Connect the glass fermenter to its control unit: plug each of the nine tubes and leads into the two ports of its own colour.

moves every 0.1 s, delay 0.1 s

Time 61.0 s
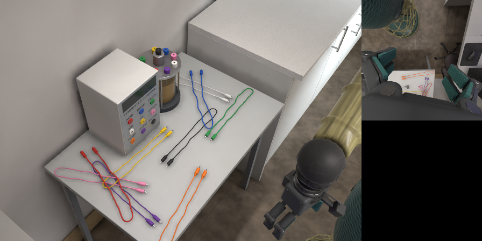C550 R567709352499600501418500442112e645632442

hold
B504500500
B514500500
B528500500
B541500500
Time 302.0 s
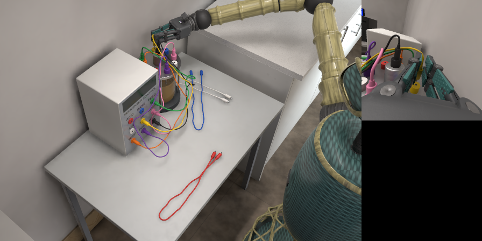C550 R477749571417501444444499583012e640717594

R500505500
R500505499
R500505499
R500505499
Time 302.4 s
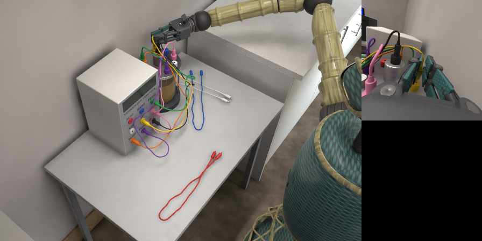C550 R476751571417501444444499583012e640718594

R500505499
hold
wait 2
R500502499
R500505499
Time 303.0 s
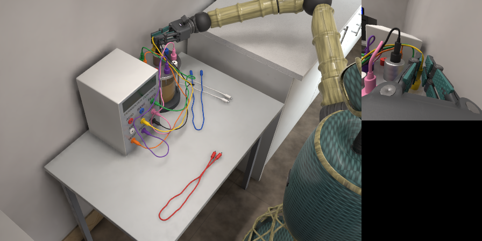C550 R476752571417500444444498583012e640719595

R500507499
R500508499
R500509498
R500510498
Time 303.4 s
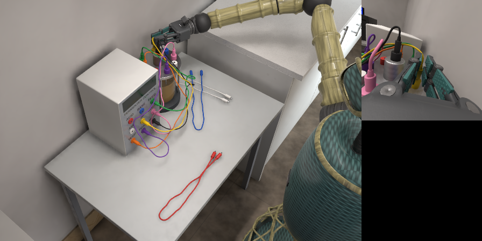C550 R476753571417500444444498583012e639719595

R500512499
R500514499
R500513499
hold
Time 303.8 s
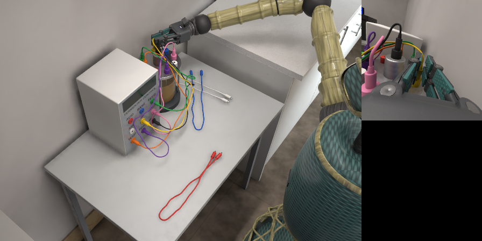C550 R477755571417499444444498583012e639721595

hold
R500506498
R500502498
R500500498
R500498498500500499514
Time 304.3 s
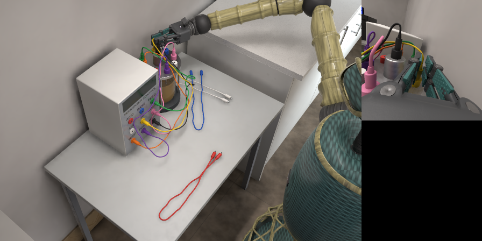C550 R476754571417499444444498583012e640720595

R500497498500500499500
hold
hold
hold
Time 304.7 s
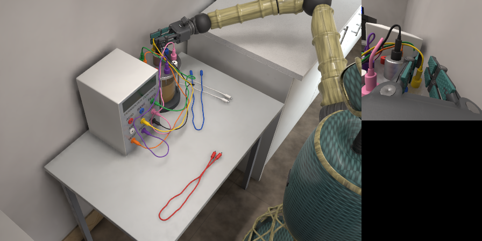C550 R476754571417501445445499583027e640719595

hold
R510499506
R521498513
R529496519
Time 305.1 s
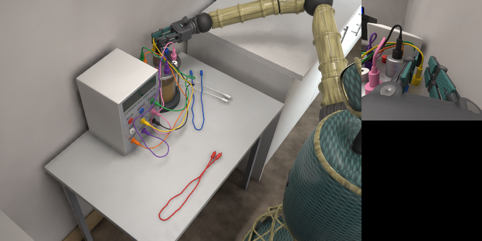C550 R479754573417501445445499583027e641719595

R528496519501499499540
R517495511505496498500
R505493502509493496500
R496495495513489492500
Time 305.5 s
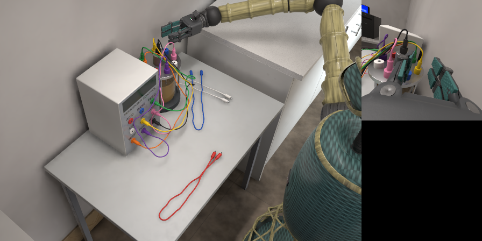C550 R489752579419505442441496581058e651719595

R494500493517486489500
R504509499521483485500
R517519506524481481500
R526527509528481480500
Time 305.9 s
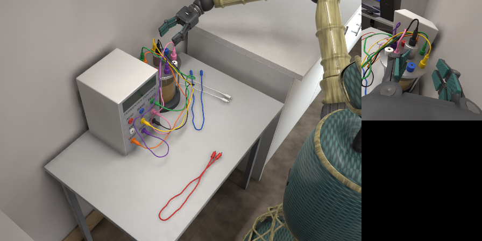C550 R490755580437536431424490564067e638699586

R528533510531480481500
R529537510533480483500
R529540509534481486500
R530540505534481489500e478466464
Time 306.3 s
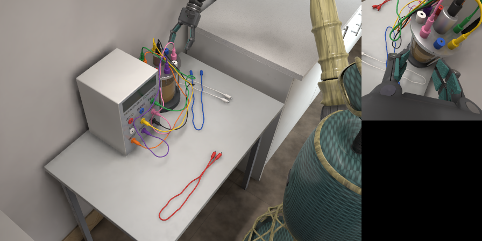C550 R503769584470578444407489535067e623681572

R530541503535481492500e481467463
R528546504534481495500
R524549504531482498500
R515549502523487500500
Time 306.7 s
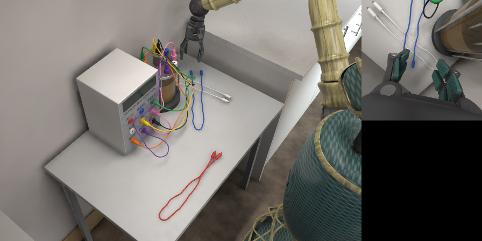C550 R515788586489598483401490503067e615667557

R507547500513493500500e474501488
R502537500506497500500e479508499
R499523500
R499511499
